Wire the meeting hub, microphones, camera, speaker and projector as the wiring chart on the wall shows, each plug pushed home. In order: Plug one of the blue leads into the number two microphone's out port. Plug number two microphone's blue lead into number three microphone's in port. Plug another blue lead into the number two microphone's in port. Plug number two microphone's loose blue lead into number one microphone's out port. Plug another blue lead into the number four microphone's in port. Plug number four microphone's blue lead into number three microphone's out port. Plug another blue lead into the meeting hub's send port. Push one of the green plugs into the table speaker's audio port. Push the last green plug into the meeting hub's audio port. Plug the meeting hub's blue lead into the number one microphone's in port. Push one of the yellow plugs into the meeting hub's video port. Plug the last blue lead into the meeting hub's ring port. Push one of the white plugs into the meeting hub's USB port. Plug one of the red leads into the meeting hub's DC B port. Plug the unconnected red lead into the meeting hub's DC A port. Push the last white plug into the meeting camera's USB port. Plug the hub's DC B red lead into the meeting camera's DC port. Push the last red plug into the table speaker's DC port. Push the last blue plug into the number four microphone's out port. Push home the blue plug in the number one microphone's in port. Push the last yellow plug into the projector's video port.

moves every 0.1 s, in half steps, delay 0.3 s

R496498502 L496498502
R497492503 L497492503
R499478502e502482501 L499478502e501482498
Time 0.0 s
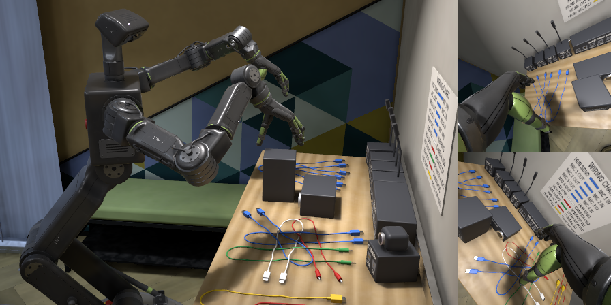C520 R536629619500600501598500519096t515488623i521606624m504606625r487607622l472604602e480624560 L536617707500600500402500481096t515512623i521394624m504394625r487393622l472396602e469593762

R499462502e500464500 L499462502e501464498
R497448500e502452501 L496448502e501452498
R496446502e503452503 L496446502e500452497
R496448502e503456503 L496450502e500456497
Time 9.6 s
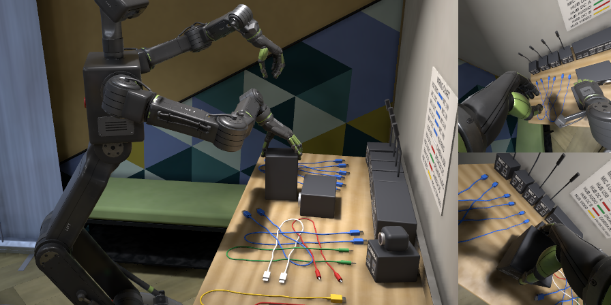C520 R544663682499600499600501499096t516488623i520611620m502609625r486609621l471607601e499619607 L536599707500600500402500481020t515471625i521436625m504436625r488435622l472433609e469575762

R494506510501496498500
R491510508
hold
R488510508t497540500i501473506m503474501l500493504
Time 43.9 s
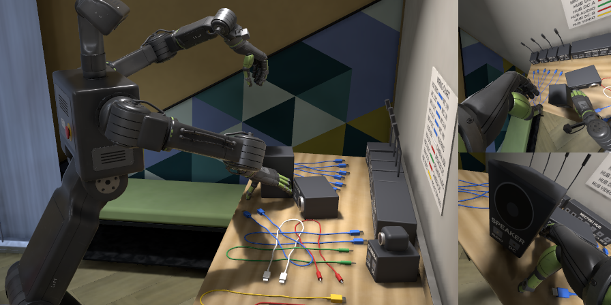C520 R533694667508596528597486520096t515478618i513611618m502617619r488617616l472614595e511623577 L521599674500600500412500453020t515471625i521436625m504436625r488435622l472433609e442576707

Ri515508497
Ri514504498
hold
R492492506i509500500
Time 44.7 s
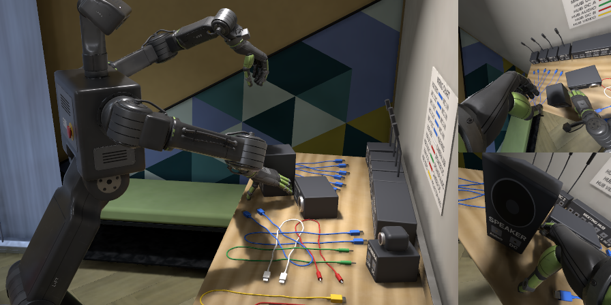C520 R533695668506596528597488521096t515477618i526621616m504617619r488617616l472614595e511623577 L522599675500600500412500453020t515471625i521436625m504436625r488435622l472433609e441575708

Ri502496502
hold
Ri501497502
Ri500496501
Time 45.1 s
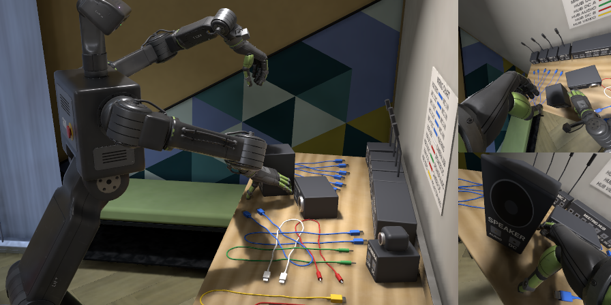C520 R533694668506596528597487522096t515477618i527619617m504617619r488617616l472614595e511623577 L521599675500600500412500453020t515471625i521436625m504436625r488435622l472433609e441575708

Ri499497501
Ri498497501
Ri498499501
R498488496i496500500
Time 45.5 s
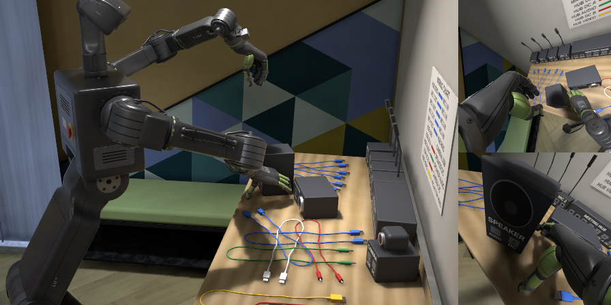C520 R532694669506596528596487523096t515478618i527616618m504617619r488617616l472614595e511623577 L521599675500600500412500453020t515471625i521436625m504436625r488435622l472433609e441575708

R495472490i496502499
R497446485496500499500
R503420481490502499500
R525410493489506501500
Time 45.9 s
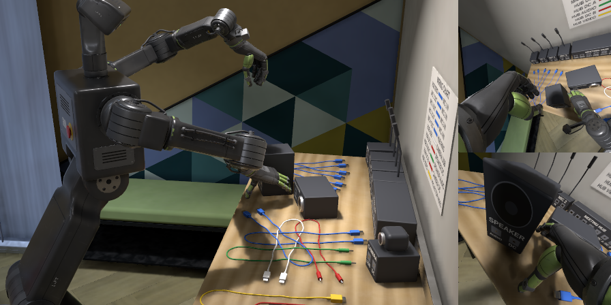C520 R532693669506596528596487524096t515478618i523614619m504617619r488617616l472614595e512623577 L521599675500600500412500453020t515471625i521436625m504436625r488435622l472433609e441575708

R552422513488510505500
R579446528489512506500
R594474532498512509500
R602494517501510508500
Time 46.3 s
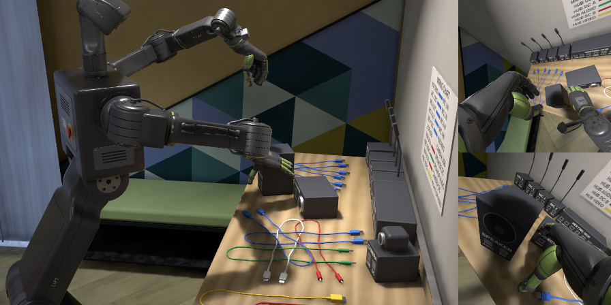C520 R535677666506597522597489522096t515478618i521616618m504617619r488617616l472614595e515613575 L521599675500600500412500453020t515471625i521436625m504436625r488435622l472433609e441575708

R609504494501508508500
R598520479500504506500
R573542476499502504500
R543552481499502502500
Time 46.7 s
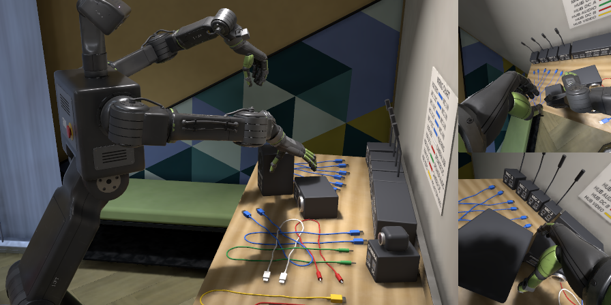C520 R556672671501598518599496514096t515478618i521616618m504617619r488617616l472614595e513609584 L521599675500600500412500453020t515471625i521436625m504436625r488435622l472433609e442575708

R518548489
R501530496
R495514496
hold
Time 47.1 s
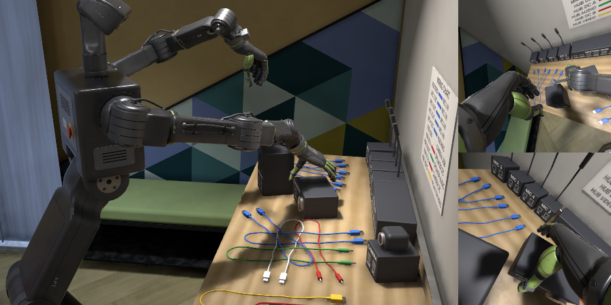C520 R570681668498598518599500512096t515478618i521616618m504617619r488617616l472614595e509614590 L521599675500600500412500453020t515471625i521436625m504436625r488435622l472433609e441575708

hold
hold
hold
hold
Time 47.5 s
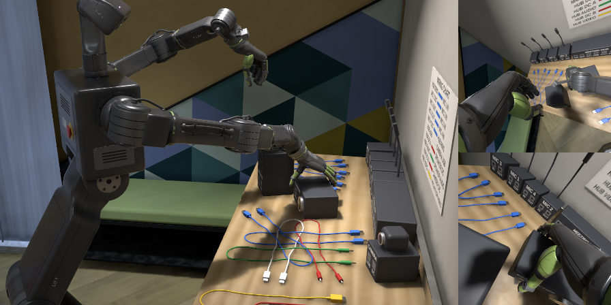C520 R570684668498598518599499512096t515478618i521616618m504617619r488617616l472614595e508616591 L521599675500600500412500453020t515471625i521436625m504436625r488435622l472433609e441575708

hold
R495496496
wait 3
R492500491500502500500
R486502483499506502500
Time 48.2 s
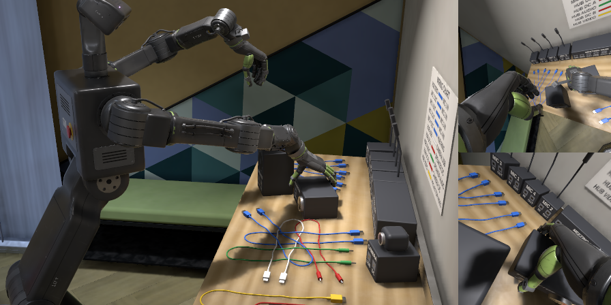C520 R569684667498598518599499512096t515478618i521616618m504617619r488617616l472614595e508616590 L521599675500600500412500453020t515471625i521436625m504436625r488435622l472433609e441575708

R482502481499502502500
R478500486
R474500488500496500500i499497502l499499501
R469500489500496500500i499495503
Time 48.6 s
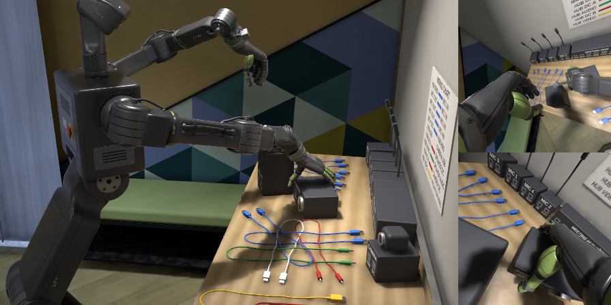C520 R568685666498598517599500510096t515478618i521617617m504617619r488617616l472614595e509616588 L521599675500600500412500453020t515471625i521436625m504436625r488435622l472433609e441575708

R467500490500496500500i498492504m500498501r499497501
R467502490i498490505m500497501l499497503
R471504491500500503500i498488506m500496501r499496502l499496503
Ri497487506m500495501r499495502
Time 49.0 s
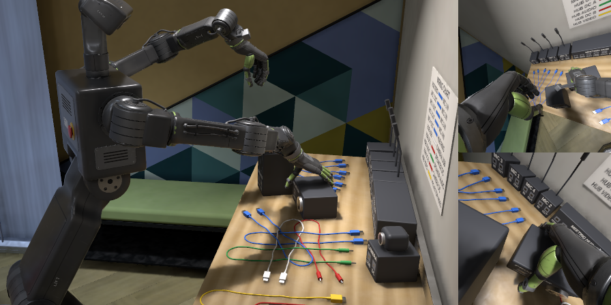C520 R565684664499599517599499514096t515477618i522623615m504619619r488620614l472616593e512615583 L522599675500600500412500453020t515471625i521436625m504436625r488435622l472433609e441575708

Ri497486507r499495503l498495504
Ri497485507m499495502
Ri497485506m499495501r499496502l498495504
Ri497485506m499496501
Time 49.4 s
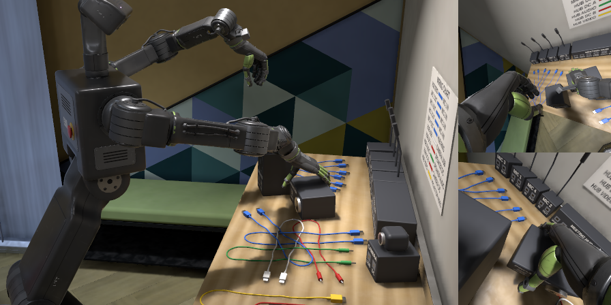C520 R563684663498599517599499516096t515477618i522621616m504618619r488618615l472615594e513614580 L521599675500600500412500453020t515471625i521436625m504436625r488435622l472433609e441575708

Ri497486505l499496504
hold
hold
Rm500499500l500498502
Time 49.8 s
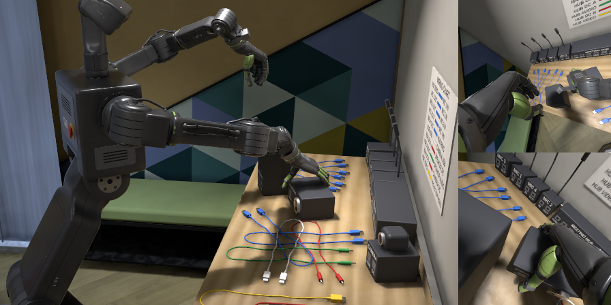C520 R563684663498599517599499516096t515478618i521616618m504615620r487615616l471613596e513614580 L522599675500600500412500453020t515471625i521436625m504436625r488435622l472433609e441575708

Rm501500500r501501499
Ri497492503m501502499r501502499
Rm500503499l499499500
Ri497495502r500502500
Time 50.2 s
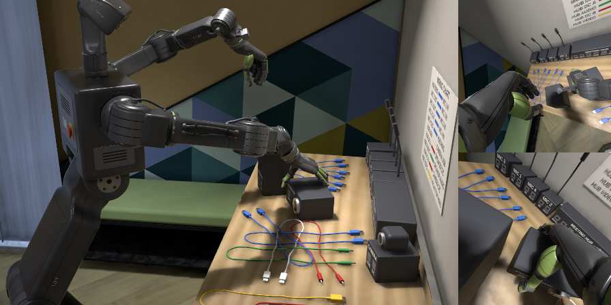C520 R562684663498599517599499515096t515478618i521613619m503613620r487614617l471612597e513614580 L521599675500600500412500453020t515471625i521436625m504436625r488435622l472433609e441575708

Ri498496501m500501500r500501500l499502498
Ri498498501l499503497
Ri499499500l499504497
Ri499501500l499504497
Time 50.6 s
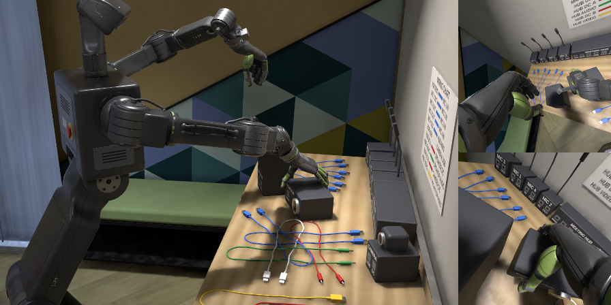C520 R562684663499599517599499515096t515478618i520610620m504616619r488617616l472611598e513614580 L521599675500600500412500453020t515471625i521436625m504436625r488435622l472433609e441575708

Ri500501500l500502498
Ri500501500 Li500499500
Ri501501500 Lt500505501i500493502m500504497r500502499
Lt500518502i498479503m501516484r501513491l502506498
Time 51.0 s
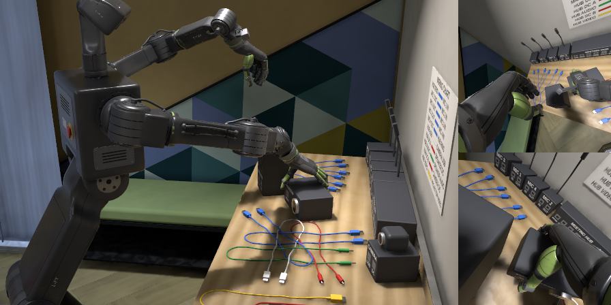C520 R562685663498599517599500514096t515478618i519612620m504616619r488617616l471614595e513615580 L521599675500600500412500453020t515471625i521436625m504436625r488435622l472433609e441575708

Ri501501499 Lt500532501i496467500m502522465r502523474l505520487
Lt500535497i495468496m501514459r502523455l507527469
Lt500525496i496479495m501505470r502511457l505520456
Ri501501499 Lm501500486r501502475l501507466
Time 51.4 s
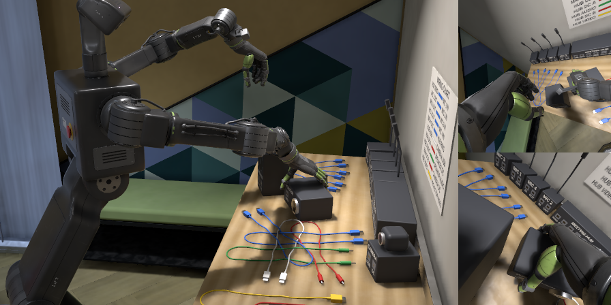C520 R561685663498598517599500514096t515478618i520614619m504616619r488617616l472614595e513615580 L521599675500600500412500453039t515488627i519415628m505452607r488449611l474442606e441575708

Li499497499m500500494r500498490l500500485
Ri500501500 Lm500499496r500499496l501501497
Lr500500498l500500498
Lm500500499r500500499l500499497
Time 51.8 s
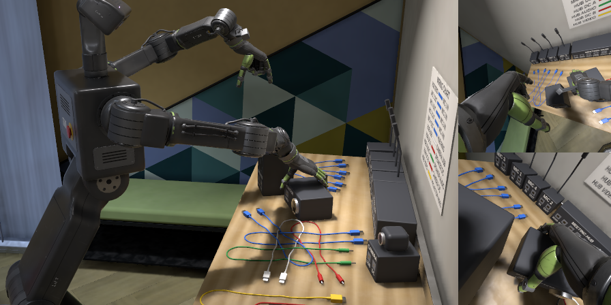C520 R561685663497598517599500514096t515478618i521615618m504616619r488617616l472614595e513615580 L521599675500600500412500453071t515512623i515395624m506457578r490461569l479461563e441575708

Lr500500499
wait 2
R500480494
R501462487
R497446463503502503500
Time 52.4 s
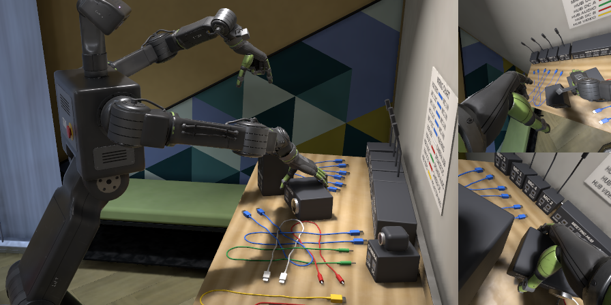C520 R561685663497598517599500514096t515478618i521616618m504616619r488617616l472614595e513615580 L521599675500600500412500453072t515512623i515394624m506457574r490460566l479461560e441575708

R493442435505506504500
R487448412507508504500
R481458399508508507500
R480466395508508507500
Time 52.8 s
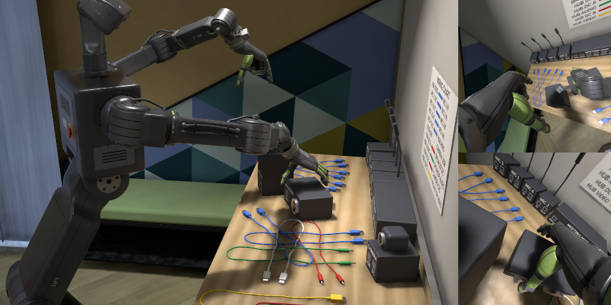C520 R561679660497598518599500514096t515478618i521616618m504616619r488617616l472614595e515611575 L521599675500600500412500453072t515512623i515394624m506457574r490460566l479461560e441575708

R480464395509510508500
R477462398509512511500
R479456399509514511500
R479450402511516512500
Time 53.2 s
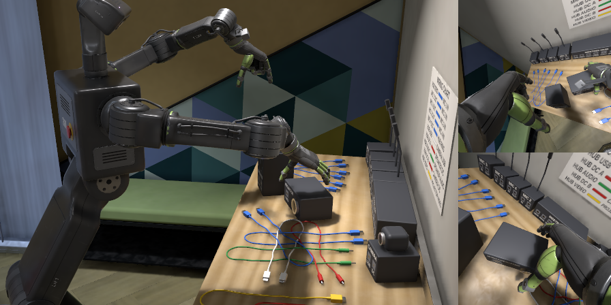C520 R558669640495597523600503508096t515478618i521616618m504616619r488617616l472614595e519605552 L521599675500600500412500453072t515512623i515394624m506457574r490460566l479461560e441575708

R479444405512518513500
R479442408511518515500
R481438409512518513500
R481440409514520512500
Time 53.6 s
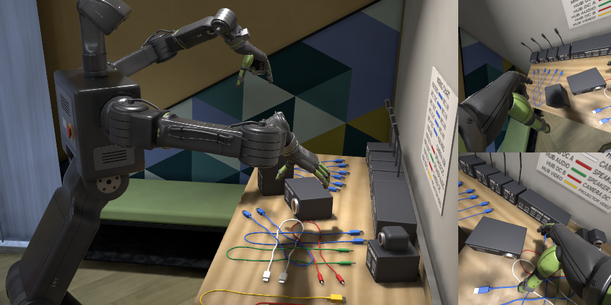C520 R554660619492594532600509498096t515478618i521616618m504616619r488617616l472614595e516601529 L521599675500600500412500453072t515512623i515394624m506457574r490460566l479461560e441575708

R481440406513520509500
R480444404512520505500
R482448405510520504500
R482452405509522502500
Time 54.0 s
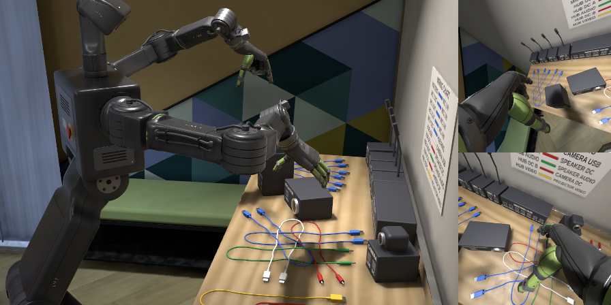C520 R550647599489590542597519486096t515478618i521616618m504616619r488617616l472614595e506597509 L522599675500600500412500453072t515512623i515394624m506457574r490460566l479461560e442575708

R483454403508522499500
R484458409505520497500
R484462417504518495500
R487472439503514497500
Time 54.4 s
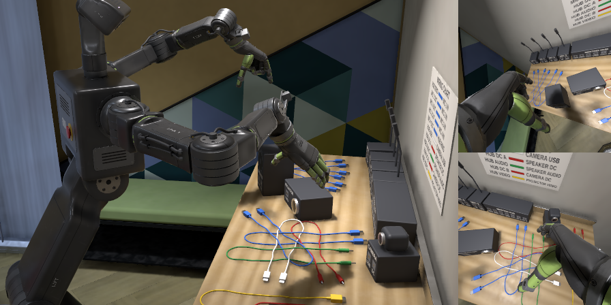C520 R546636579494586551593523472096t515478618i521616618m504616619r488617616l472614595e491595492 L521599675500600500412500453072t515512623i515394624m506457574r490460566l479461560e441576708

R492482461501510498500
R496492483
hold
hold
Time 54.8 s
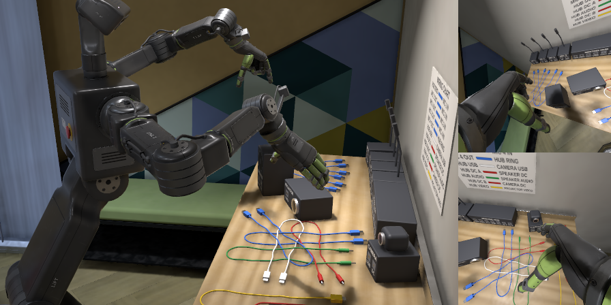C520 R544629561503584554589522461096t515478618i521616618m504616619r488617616l472614595e476596483 L521599675500600500412500453072t515512623i515394624m506457574r490460566l479461560e442576708

hold
hold
hold
hold
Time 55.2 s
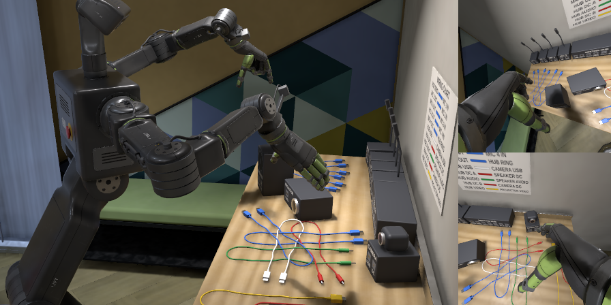C520 R544628559504584554589522459096t515478618i521616618m504616619r488617616l472614595e474596482 L522599675500600500412500453072t515512623i515394624m506457574r490460566l479461560e442576708

R497496503
hold
R497496503
hold
hold
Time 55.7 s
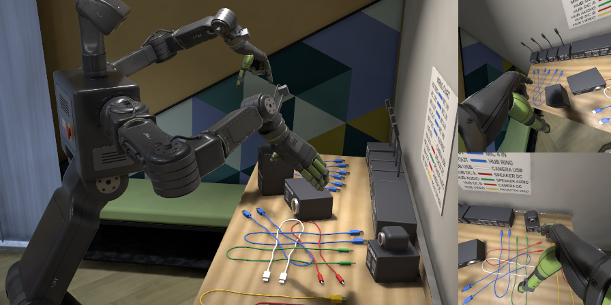C520 R544628559504584554589522459096t515478618i521616618m504616619r488617616l472614595e474596482 L521599675500600500412500453072t515512623i515394624m506457574r490460566l479461560e442576708

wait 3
B504499496
B512498488
B522495476
B532492465
B541490456
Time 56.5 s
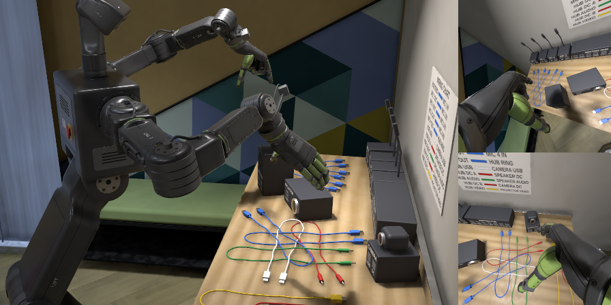C520 R544628559504584554588522459096t515478618i521616618m504616619r488617616l472614595e474596482 L522599674500600500411500454072t515512623i515394624m506457574r490460566l479461560e442576708

B548488449
B551487445
B554486442
B552486443
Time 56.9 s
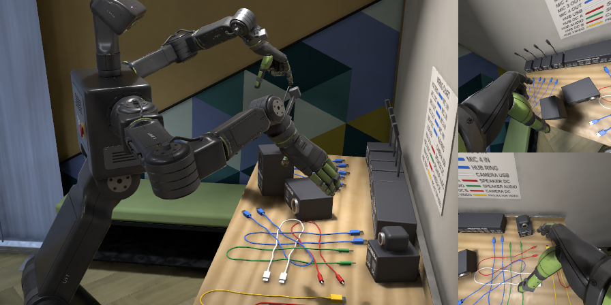C520 R552627549510584554584522450096t515478618i521616618m504616619r488617616l472614595e476596479 L541598666500600500407500462072t515512623i515394624m506457574r490460566l479461560e465576706

B551487444
B547488449
B540490457
B532492465
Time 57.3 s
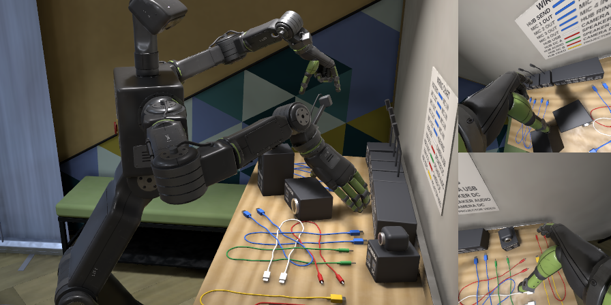C520 R565628530518584551575522437096t515478618i521616618m504616619r488617616l472614595e477596473 L574599647500600500402500478072t515512623i515394624m506457574r490460566l479461560e506576699

B523495475
B513497486
hold
hold
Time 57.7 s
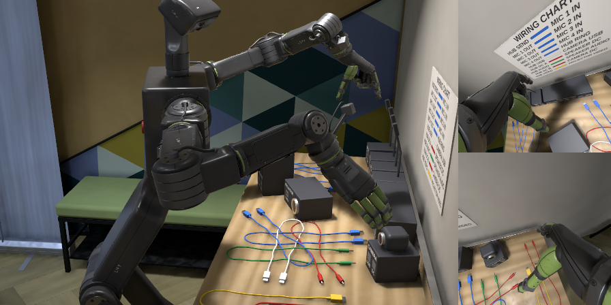C520 R573628513525584548566522428096t515478618i521616618m504616619r488617616l472614595e477596469 L598599628499600500400499492072t515512623i515394624m506457574r490460566l479461560e536575689

hold
hold
hold
hold
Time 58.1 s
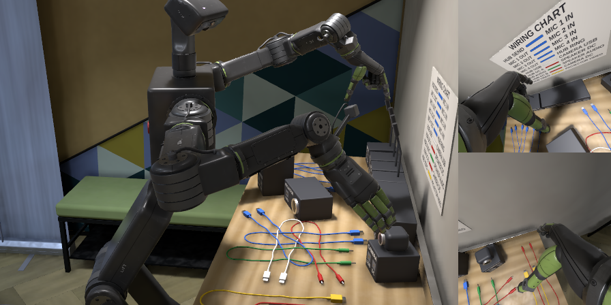C520 R573628510526584548564522426096t515478618i521616618m504616619r488617616l472614595e477596468 L600599624500600500400500494072t515512623i515394624m506457574r490460566l479461560e541575687

hold
R495496503
hold
hold
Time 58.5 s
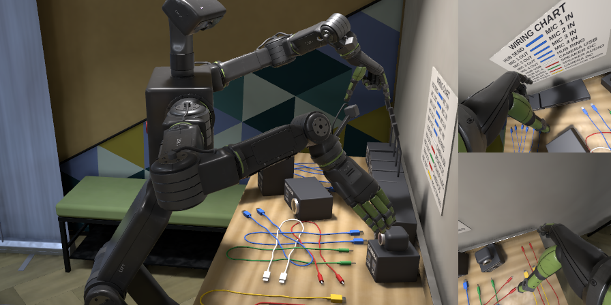C520 R574628510526584548564522426096t515478618i521616618m504616619r488617616l472614595e478596468 L601599624500600500400500494072t515512623i515394624m506457574r490460566l479461560e541576687

hold
hold
hold
hold
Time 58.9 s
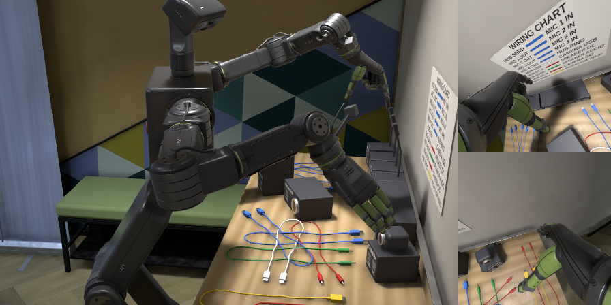C520 R573628510526584548564522426096t515478618i521616618m504616619r488617616l472614595e478596468 L600599624500600500400500494072t515512623i515394624m506457574r490460566l479461560e541576687

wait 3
Ri500499501m500499501r500498501l500499501 L497500503t500498501i500502501
Rt500511505i500488506m500489506r500487506l500490508 L495512512500492500500t500484501i500517499
Rt500512506i500488507m500488506 L493530523498484499500
Rt500511505i500488505m500488504r500489504l500490507 L490552539497472500500i500514495
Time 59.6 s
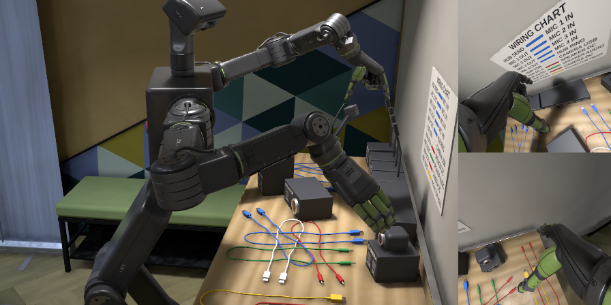C520 R573628510526584548564522426096t515478618i521616618m504616619r488617616l472614595e478596468 L601599624500600500400500494072t515512623i515394624m506457574r490460566l479461560e541576687

Rt500510503i500490502m500489501r500489501l501489506 L485568554497464500500i501513483
Rt500510501i500490501m500487500r500488500l500491505 L482580561496460499500i501512485
Ri500487500m500488500r500489500l500490504 L479586567496460499500t500501497i501510489
Rt501511500i500488500m500488500r500489500l500490503 L478586568497460497500t501495494i501509498
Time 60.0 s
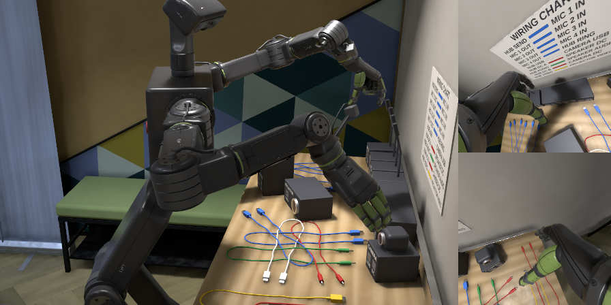C520 R573628510526584548564522426096t515488623i521604624m504605625r488604622l472604603e478596468 L600605628500600499402500482048t515498626i515412622m506457574r490460566l479461560e541579690

Rt500512500i500488500m500488500r500488500l500490502 L478584568497462497500t501489486i501505500
Rt500512500i500488500m500488500r500488500l500485501 L475584568495464496500t500489484i500505500
Rt500511500i500488500m500488500r500488500l500487500 L475584571497466495500t500491488i500502500
Rt500511500i500488500m500488500r500488500l500489500 L475582571498468496500t500492494
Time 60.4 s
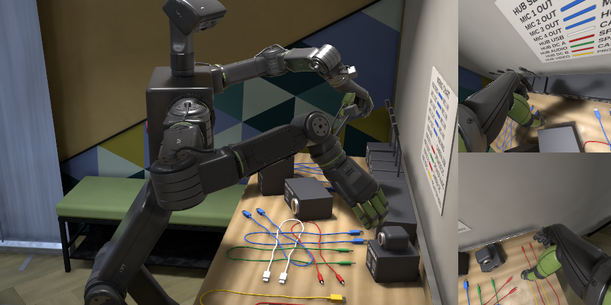C520 R573628510526584548564522426074t515500624i521589625m504590625r488590622l472591608e478596468 L596624642502600497411500454038t516494623i516427608m506457574r490460566l479461560e537588700

Rt500510500i500488500m500488500r500488500l500490500 L475582571498470496500t501492498
Rt500510500i500495500m500493500r500495500l500495500 L477584570497470495500t500494498i501508497m500500499r500500499l500500499
Rt500510500i500495500m500495500r500495500l500495500 L479584570497472495500t500501500i500501500m500499500r499500500l500501500
Rt500503500m500499500r500496500 L482584569495474493500t501496499i501505498m500500499l500500499
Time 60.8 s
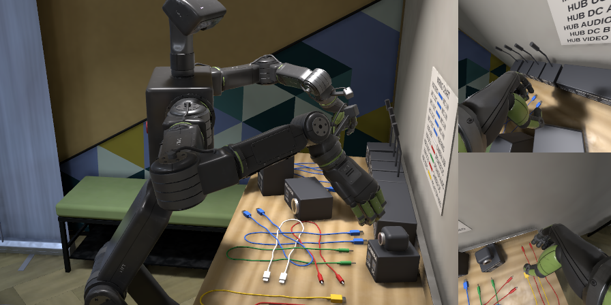C520 R573628510526584548564522426045t515514624i521574625m504574625r488575622l472575609e478596468 L591642656506600495425501433022t516481607i517431608m506457574r490460566l479461560e531597709

Rt502517495i500487497m500494498 L485586569495474493500t501499501i499496501m500500501r500500501l500500501
Rt501506499i500497499m500498500 L489588567497478492500
Rt502522493i500490497m500494498 L493588563495482490500
R499498502t499495502i500505501m500501501 L496588557494484492500
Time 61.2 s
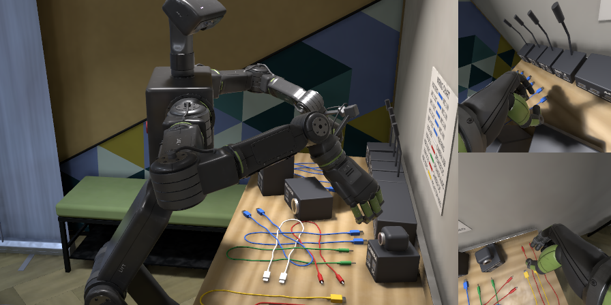C520 R573628510526584548564522426026t515525625i521566626m504566625r488566622l472568609e478596468 L588661671512599494441502419016t516476606i518434607m506456574r490460566l479461559e523606716

Rt500506498i500497499m500498499 L499582547495488493500
Rt499489504i500507502m500503501 L499564531497492495500
L498542514498496496500
L499520504
